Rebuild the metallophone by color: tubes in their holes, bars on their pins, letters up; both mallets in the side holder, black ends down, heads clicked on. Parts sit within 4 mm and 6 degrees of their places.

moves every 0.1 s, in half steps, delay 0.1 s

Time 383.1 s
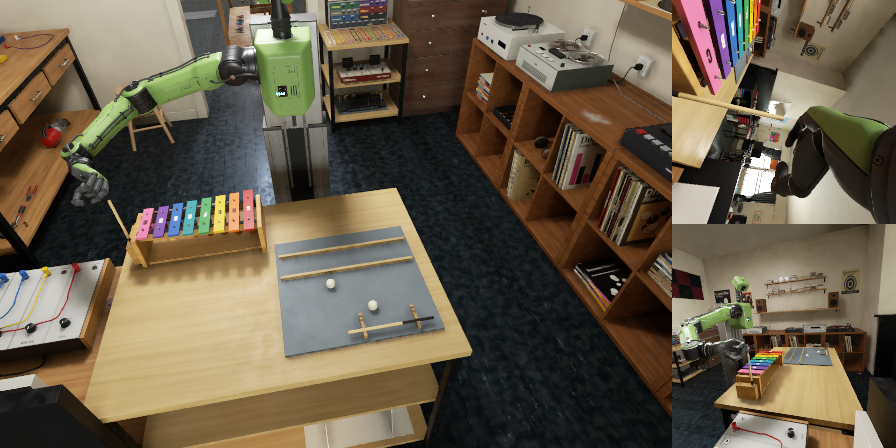C543 R316679468496526404595472488014t517526606i517568608m506544574r490540566e327651576

R517490448504526476500
R520490452504526478500
R520490454502526478500
R520488458502526476500
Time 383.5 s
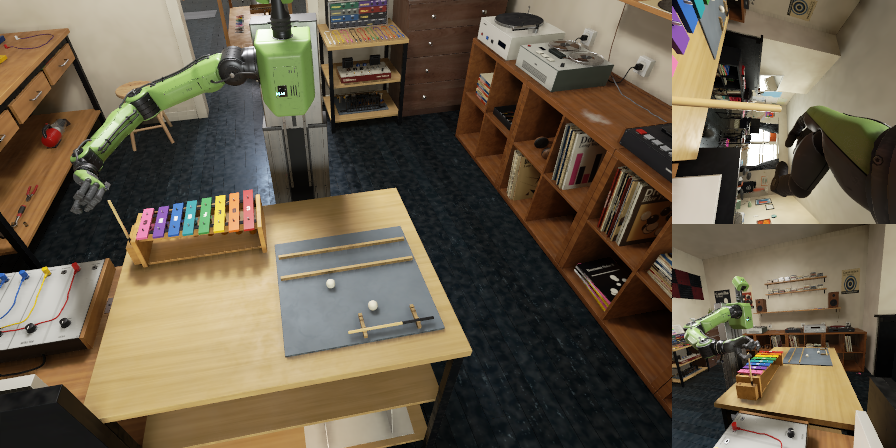C543 R319677457483531406585456470014t517526606i517568608m506544574r490540566e329656575

R521488462502524476500
R519488466502524476500
R519488468502526476500
R519488470502526476500
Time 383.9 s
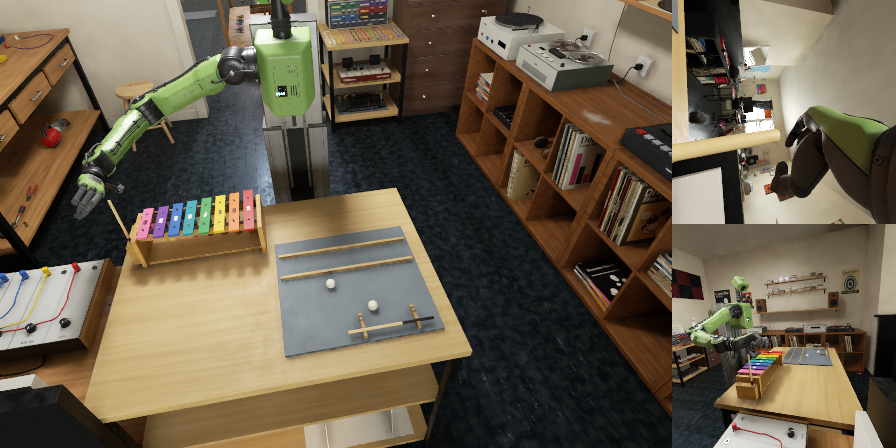C543 R323675449472537411568443454014t517526606i517568608m506544574r490540566e331662573

R518490474502526476500
R516494476502526476500
R516496478500524478500
R516496480500522480500
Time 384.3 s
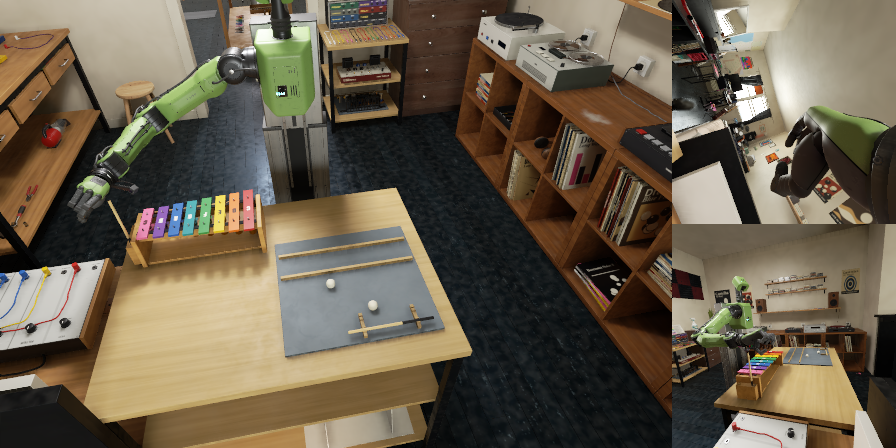C543 R326673443462544419546433442014t517526606i517568608m506544574r490540566e335669569

R513496485502518482500
R507498491501510490500
hold
R500500500
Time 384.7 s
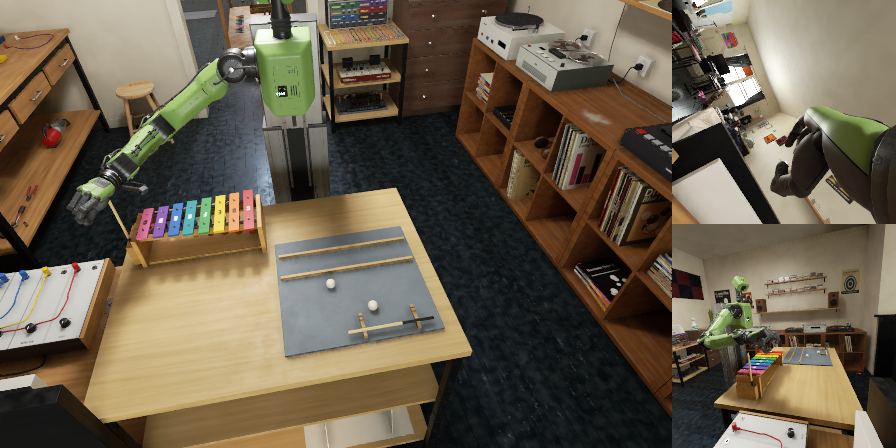C543 R329673440458550424530429437014t517526606i517568608m506544574r490540566e339674565

hold
hold
B500500506
B500500516
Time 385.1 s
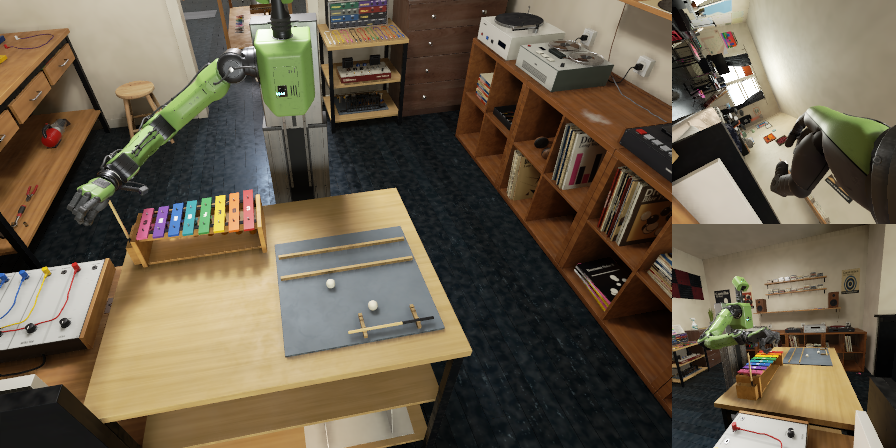C543 R329673440458550424530428437014t517526606i517568608m506544574r490540566e340675565

B500500529
R504500498 B500500541
B500500551
R504500498 B500500560
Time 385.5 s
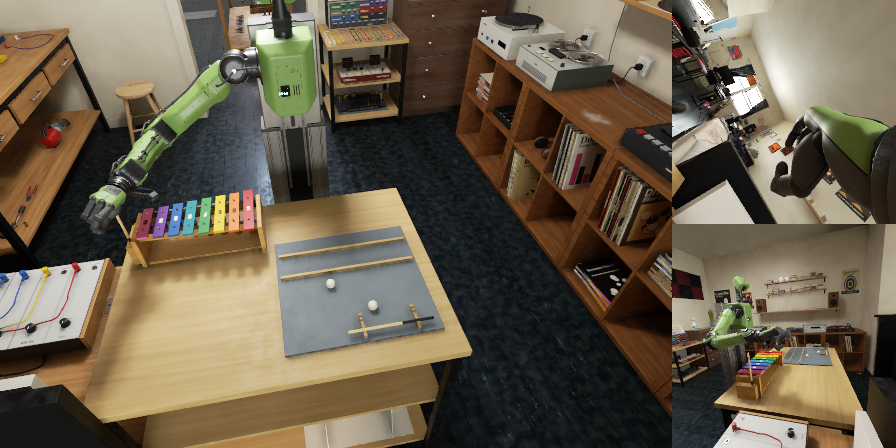C543 R346673429466550420536428440014t517526606i517568608m506544574r490540566e343675557

B500500567
B500500573
R504500501 B500500576
B500500577
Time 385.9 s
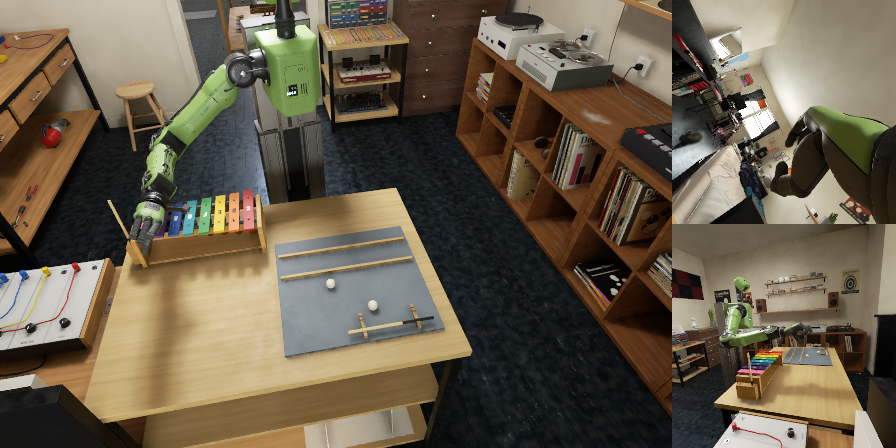C543 R385673412483550415547428449014t517526606i517568608m506544574r490540566e355675536

R502498500 B500500579
B500500578
B500500574
B500500567
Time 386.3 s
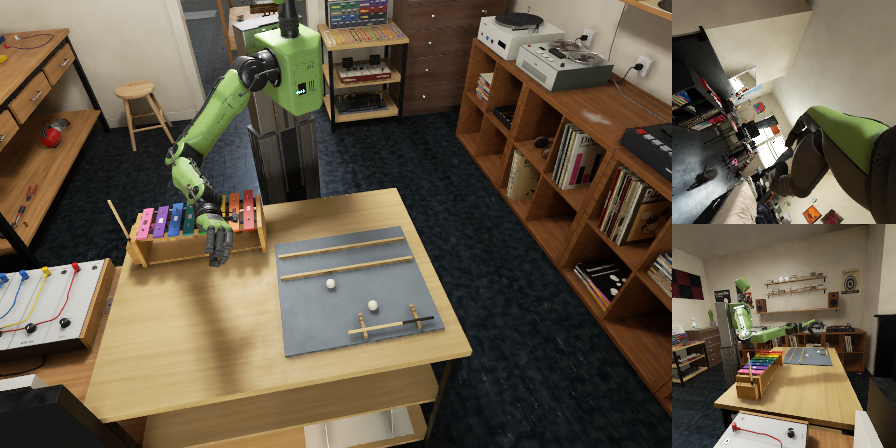C543 R432673402503550413558429461014t517526606i517568608m506544574r490540566e375675516

B500500561
B500500551
R497500501 B500500542
B500500531
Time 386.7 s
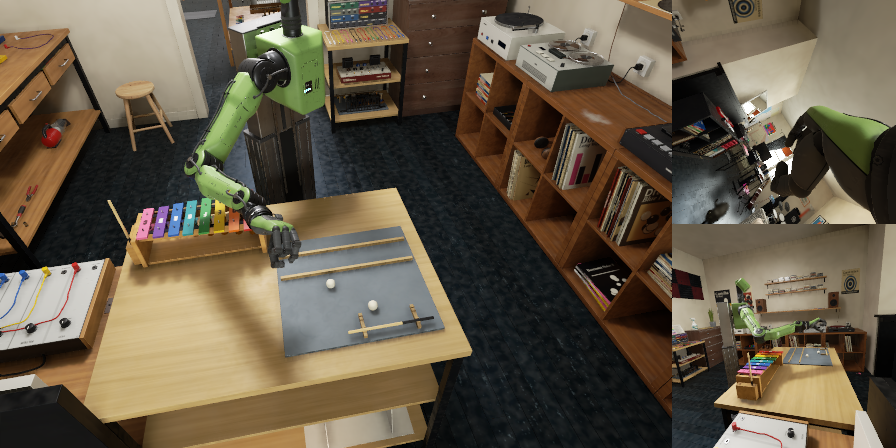C543 R468673402518550415564429471014t517526606i517568608m506544574r490540566e393675504

B500500520
R497498500
R496498499
hold
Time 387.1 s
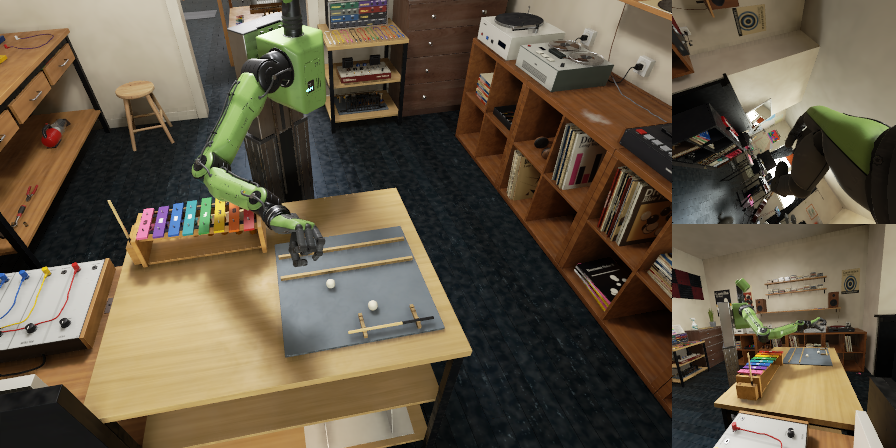C543 R478673403522550416565429475014t517526606i517568608m506544574r490540566e399675500

hold
hold
hold
R505518494507506495500t500502500i500498500
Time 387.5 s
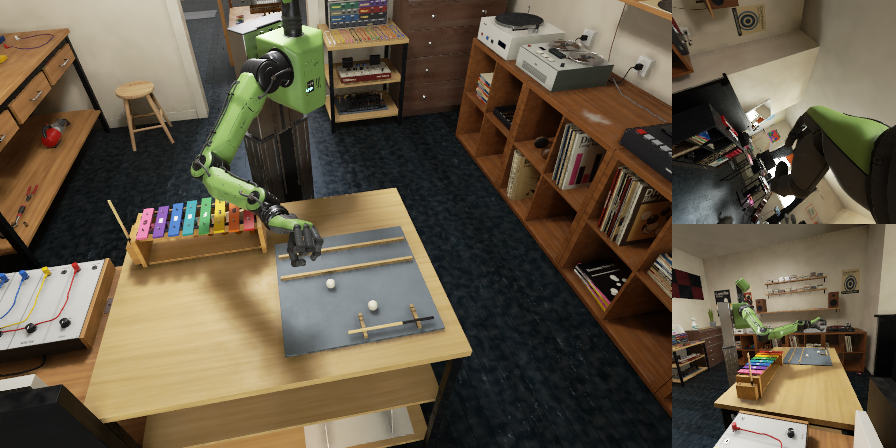C543 R477673403522550416565429475014t517526606i517568608m506544574r490540566e399675500

R511538489513510490500t500506498i500495498m500500498r500500498
R520554485519514489500t500502499i500498499m501500500r499500500
R523562480523518487500t501506498i501494498m500500498r500500498
R527566478526518487500t500499500i500499500m500500501r500500501
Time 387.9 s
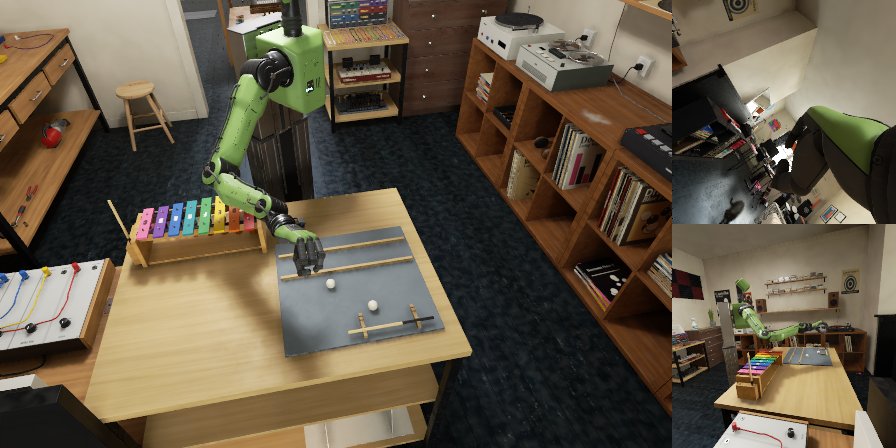C543 R479682400518557420558428462009t517530605i518565606m507543573r490540565e405680501

R529566480526518487500t500503499i500496499m500500498r500500498
R531566481527516488500t499496502i499503502m500500502r500500501
R531566484530516488500r500500501
R534568489530514488500
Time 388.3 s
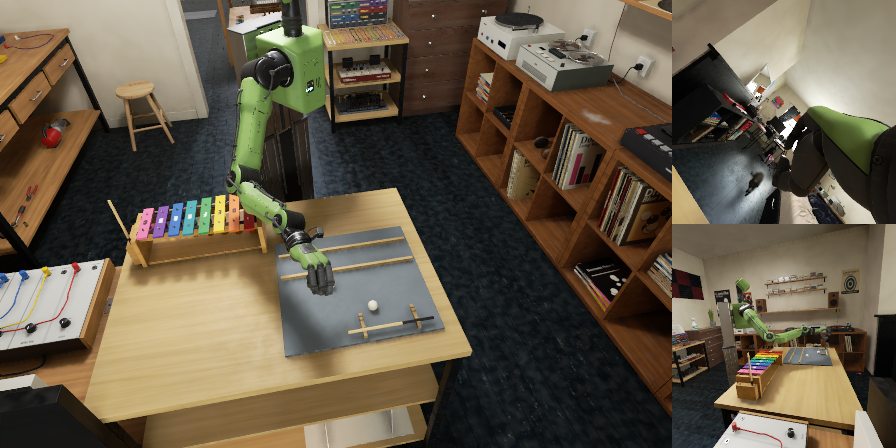C543 R486697396515571431545433441008t517531606i518564607m506543573r490540565e421687502

R535570495529512490500t500499500i500501500
R536572500530512491500
R536572503530512491500
R538572507530512491500
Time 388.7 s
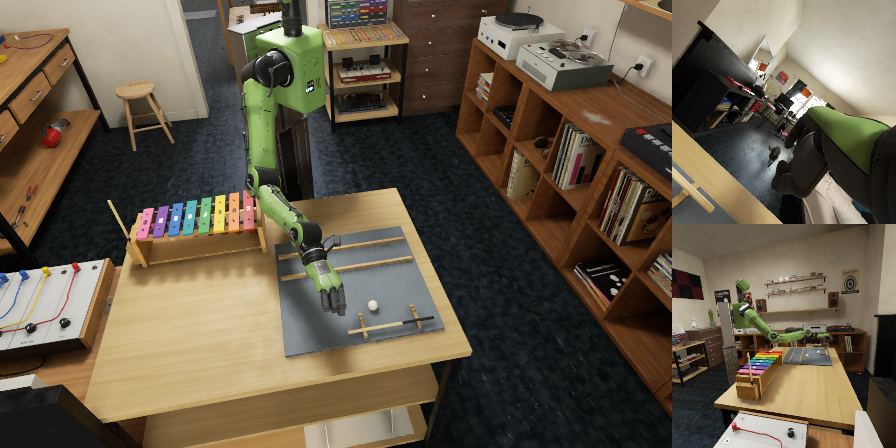C543 R493713396515583447533445423011t517528606i518565608m506543574r490540566e436689502

R537572511530512491500
R536570516530512491500
R532566518530512491500
R526556518526510493500
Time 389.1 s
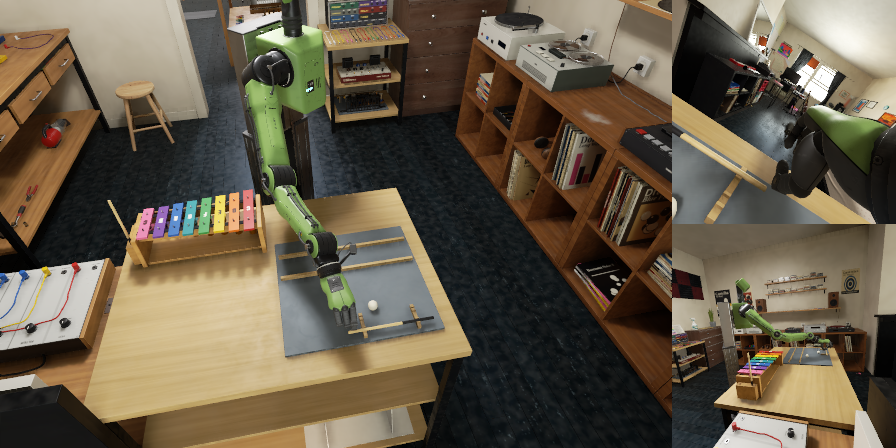C543 R501729399517592466523462410011t517528606i518565608m506543574r490540566e448686501

R520542516519508495500
R511522511510504497500
hold
hold
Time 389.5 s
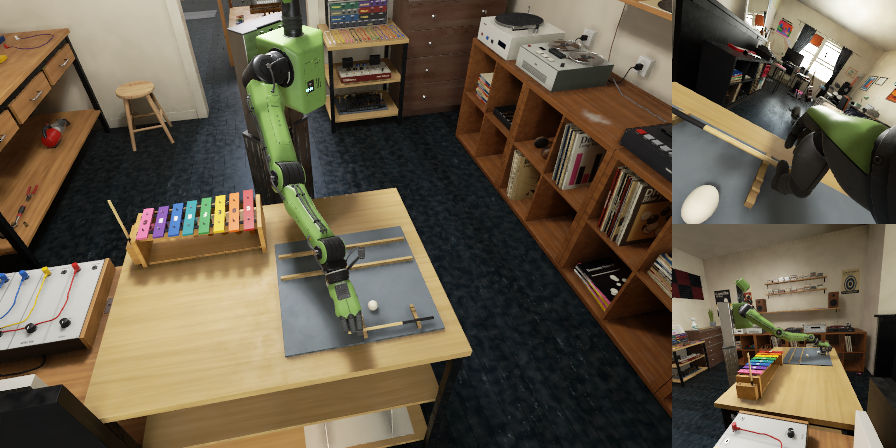C543 R505737403519595476517473405011t517528606i518565608m506543574r490540566e455683500

hold
R503506500
R504514498501500498500
R504518498
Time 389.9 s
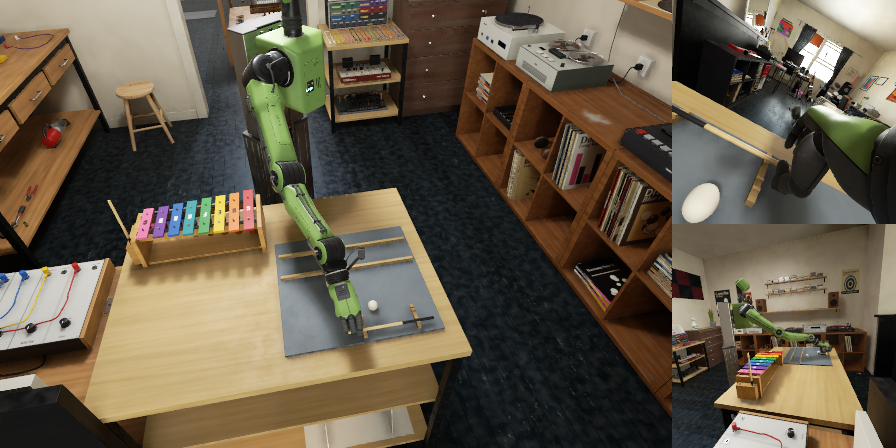C543 R505738403519595476517473405011t517528606i518565608m506543574r490540566e456682500

R501518498
R500516500
R499514502502500501500
R499508502
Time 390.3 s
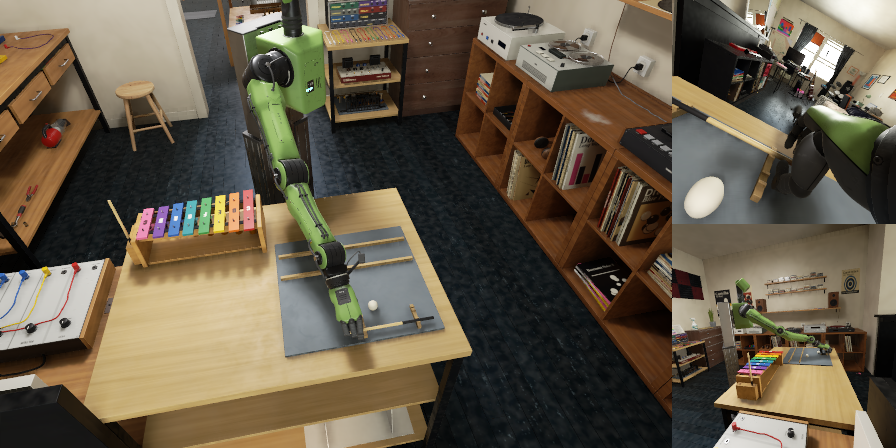C543 R505742403520595477517473405011t517528606i518565608m506543574r490540566e458679498

R500502500500500500500
hold
hold
Rt500504500i500496500
Rt500505500i500495500
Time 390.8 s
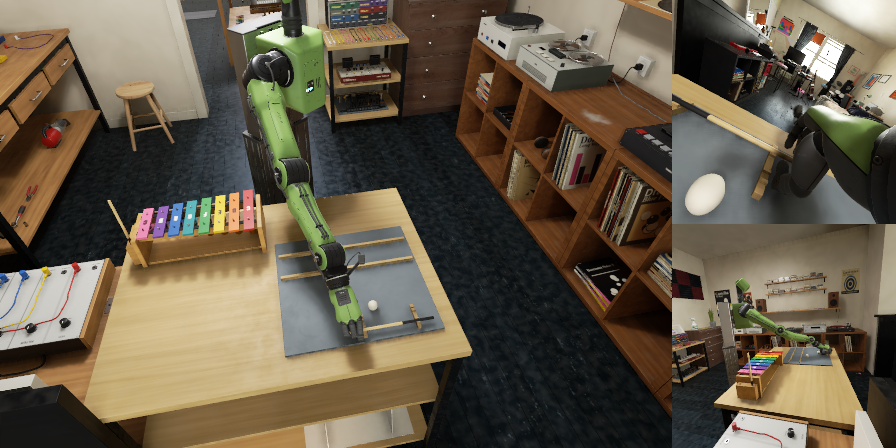C543 R505742403520595477517474405011t517528606i518565608m506543574r490540566e459678498

hold
Ri500495500
Ri500495500
Rt500501500i500495500
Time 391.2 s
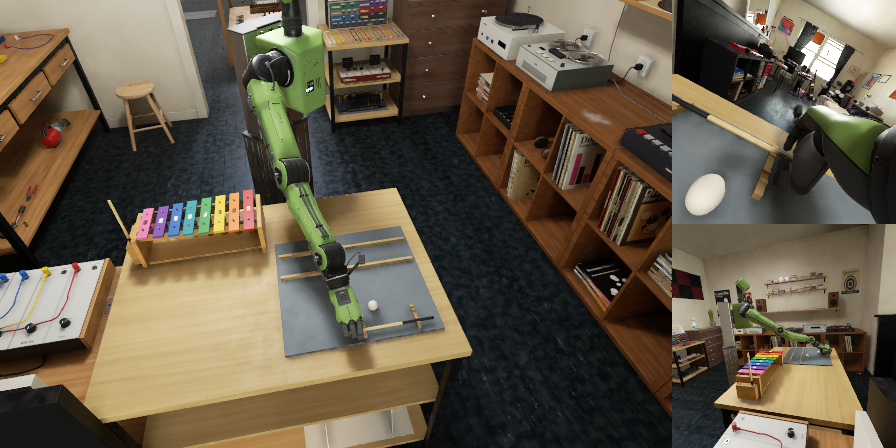C543 R505742403520595477517474405004t517533606i518561608m506543574r490540566e459678498

Rt501502500i501495500
Rt501503500i501495500
Rt500503500i500495500
Rt500503500i500499500
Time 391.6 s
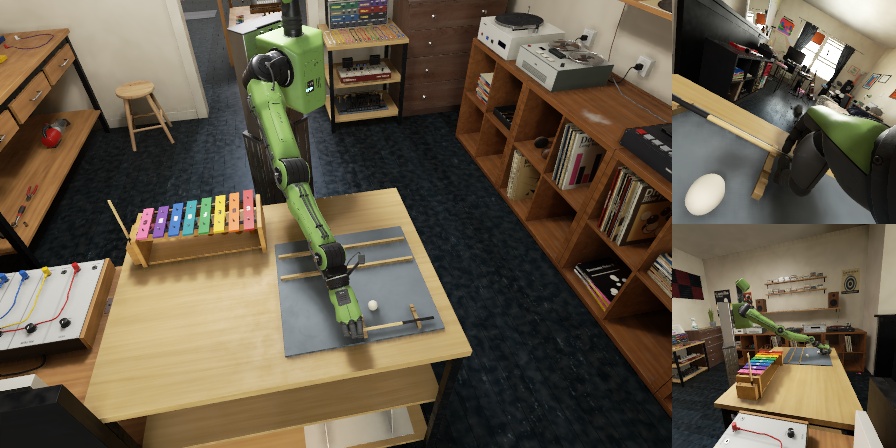C543 R505742403520595477517474405000t518535606i519555608m506543574r490540566e459678498

Rt501507496i502493495m500500498r500500499
Rt502515490i504485489m500500497r500500497
Rt503521485i505479483
R500494500m500500497r500500497
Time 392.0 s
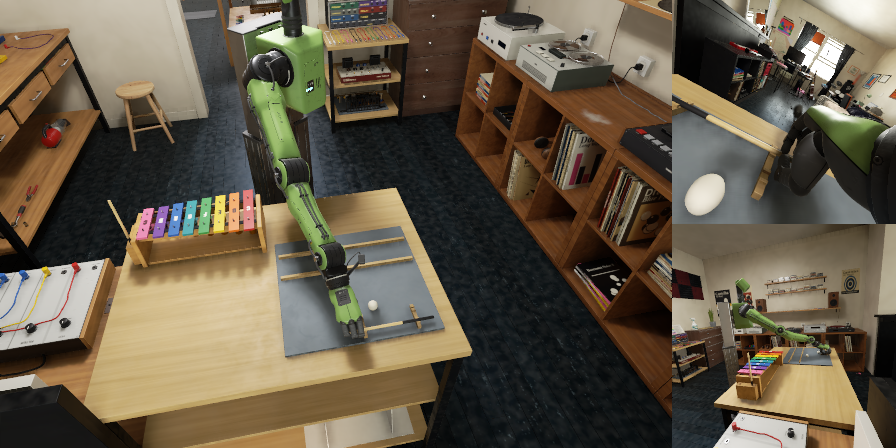C543 R505742402520595477517474405000t518537606i520554608m506544573r490540565e459678498

R500484500t503521486i505478483m500500497r500500497
R497466498496500502500m500500497
R492452494490498503500m500500497r500500497
R483446486482492504500
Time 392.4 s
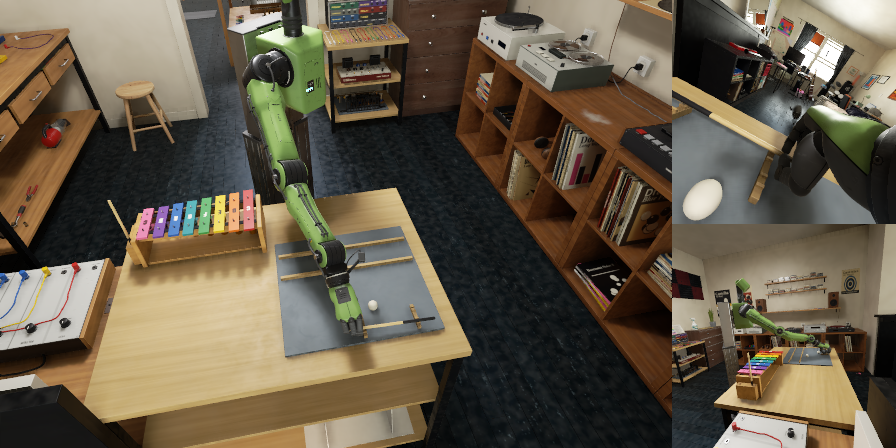C543 R505739402519595476518473405000t518538606i519553608m506544569r490540561e457681499

R475448480472488506500m500500497r500501497
R470450476468486505500
R471454479468486505500i505479482m500500497r500501498
R468454482468486508500
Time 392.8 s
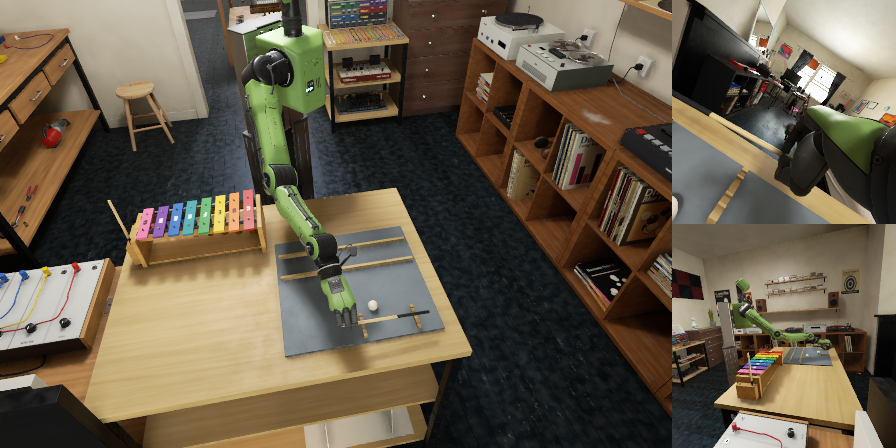C543 R500727398518590460525457413000t518538606i519553608m507544566r490541558e448686501

R468454485468486508500m500501498r500501499
R467454487467486507500
R466454488467486507500
R466452491468486508500
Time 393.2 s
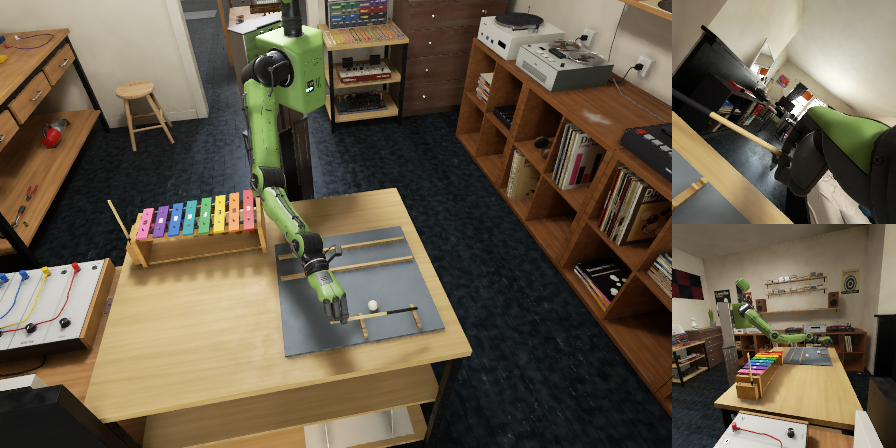C543 R493717393518579442537439429000t518538606i519553608m507544564r490542557e438688502

R467450494468486508500
R467452500470486509500
R468454502470486509500
R469456506470484509500
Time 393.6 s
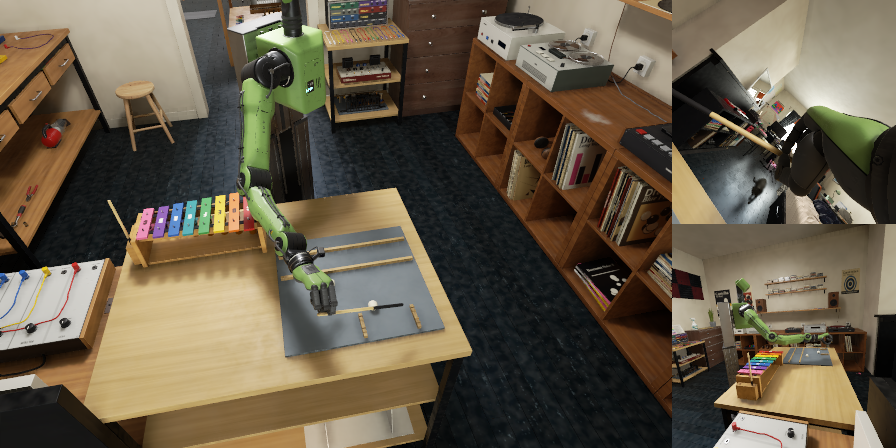C543 R486706392521565426547428450000t518538606i519553608m507545563r490542556e427688502

R469456511470484509500
R469454514471482510500
R470454515471482510500
R473454515473482512500
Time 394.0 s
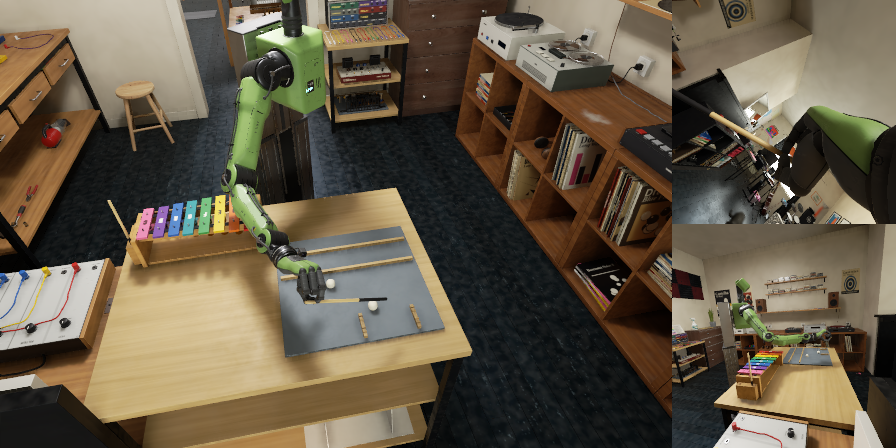C543 R479696393526549417558423473000t518538606i519553608m507545563r490542556e416686502

R473452515472482513500
R472450516472482513500
R472452516473482515500
R474452517473482515500
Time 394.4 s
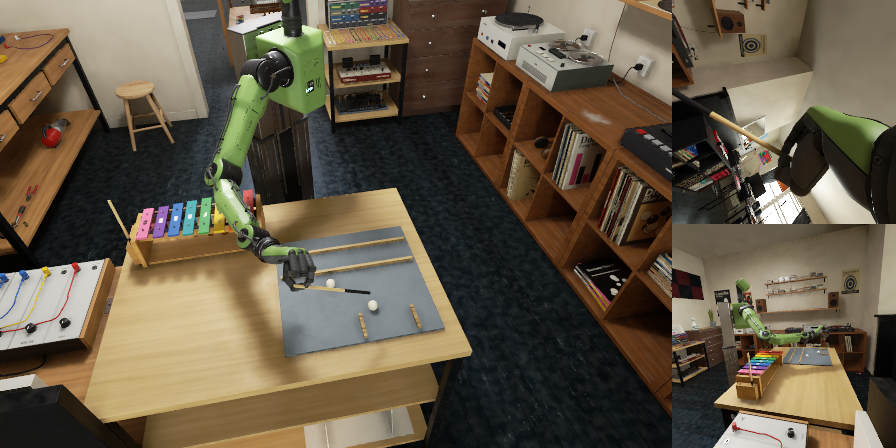C543 R474685396534533412567426498000t518538606i519553608m507545563r490542556e406681502

R476450517473482515500
R478450518475482516500
R478450518475482516500
R478448518475482516500
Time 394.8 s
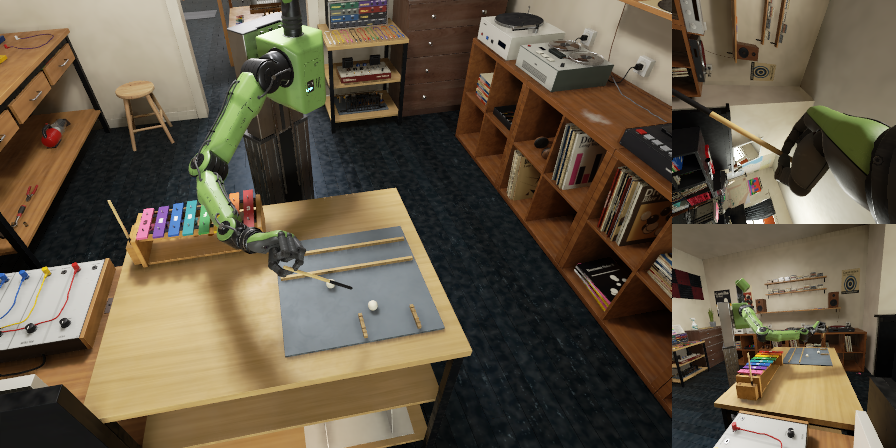C543 R469674400543520412574436521000t518538606i519553608m507545563r490542556e397672500

R478450518475482516500
R479450519475482516500
R479450519476482517500
R481448521475482519500
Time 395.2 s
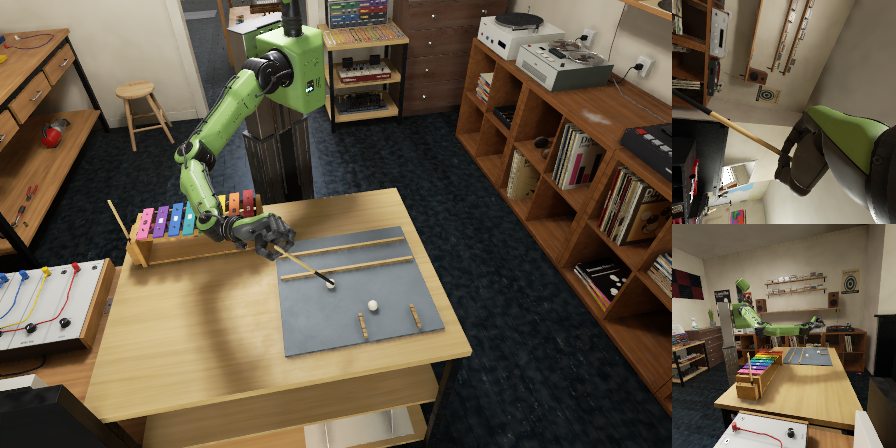C543 R464662404553509416576451542000t518538606i519553608m507545563r490542556e390662498

R481450521474482517500
R482454519478484515500
R485462516482486514500
R493478509489492507500
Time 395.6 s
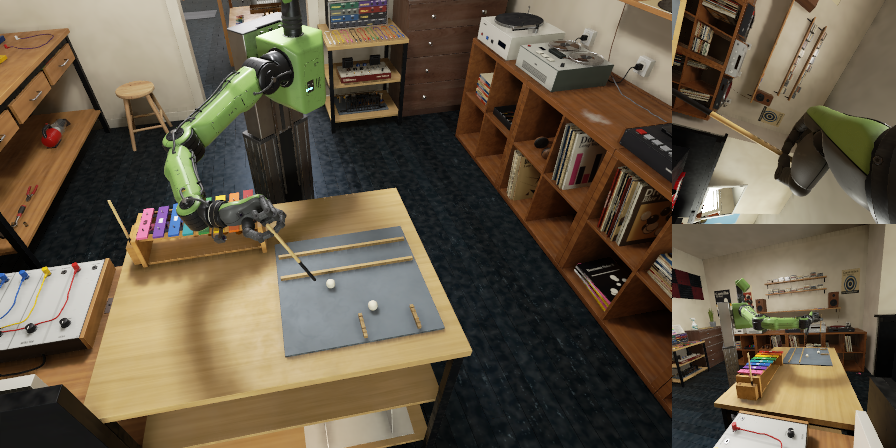C543 R461651408563502422575470559000t518538606i519553608m507545563r490542556e386650497

hold
hold
hold
hold
B500500495
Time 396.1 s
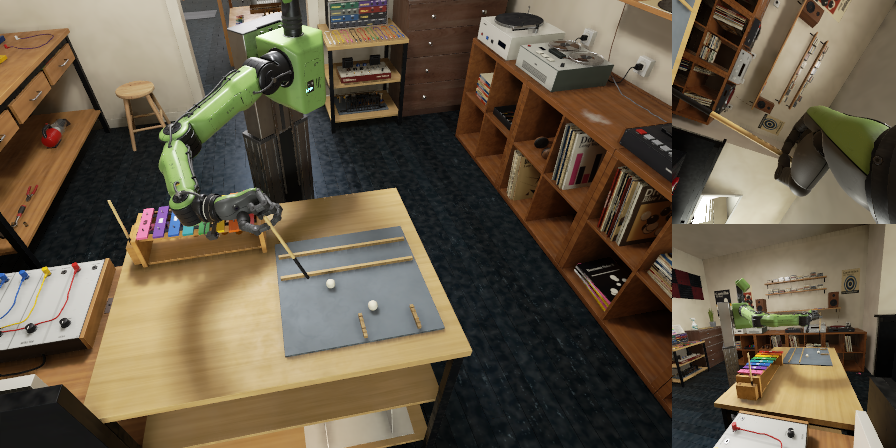C543 R460649410565500424573475563000t518538606i519553608m507545563r490542556e385647497

B500500486
B500500475
R497498500 B500500466
B500500457
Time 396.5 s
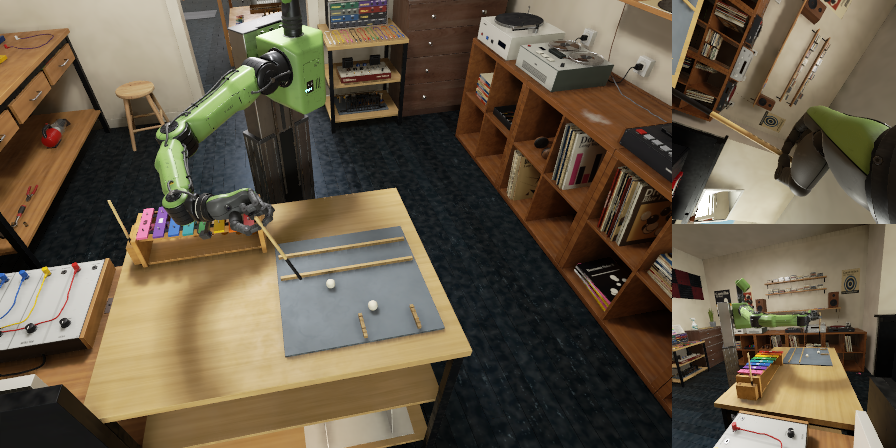C543 R453649409562500422576475560000t518538606i519553608m507545563r490542556e381647499

R497500501 B500500448
R497500501 B500500440
B500500434
B500500430
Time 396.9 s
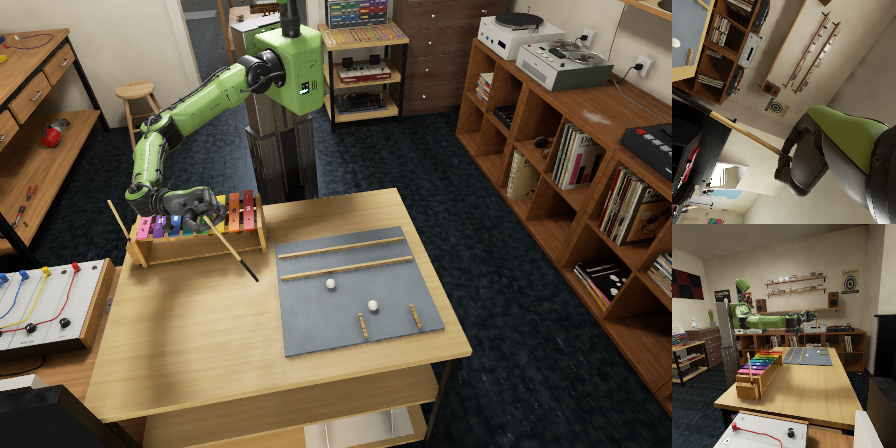C543 R422649411550500413584475548000t518538606i519553608m507545563r490542556e366647511

B500500425
R500498500t502521487i505478481m500501499r500501499 B500500422
B500500419
B500500418
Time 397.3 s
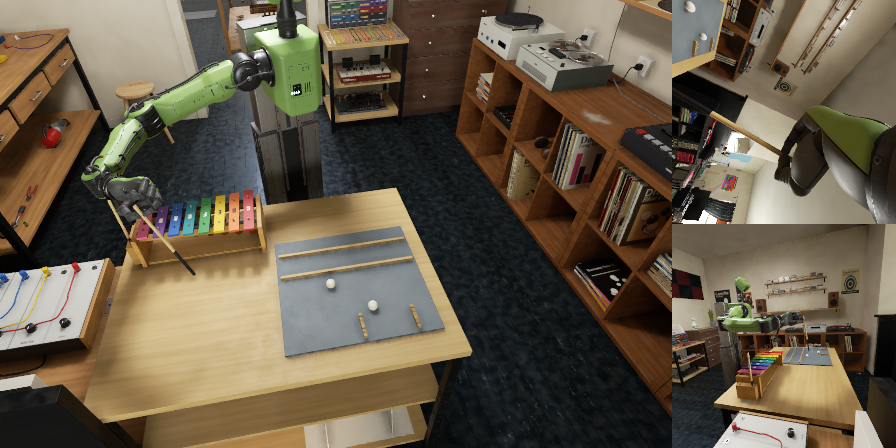C543 R379649422530500405593475529000t518538606i519553608m507545563r490543556e346647532

B500500419
B500500421
R502500500 B500500424
B500500429
